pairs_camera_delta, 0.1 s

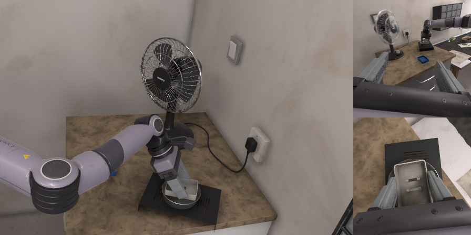R 19 193 899, 44 81 39, -13 49 -86, 63. L -606 -182 989, 96 28 -8, -26 71 -66, 94. Camera 692, 13 -85 -50

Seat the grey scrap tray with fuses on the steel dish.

R: position x=+0 y=+1 z=+0 rotation rx=-0.3 ry=+0.0 rz=-0.2 grip=+20 | L: position x=+0 y=+0 z=+0
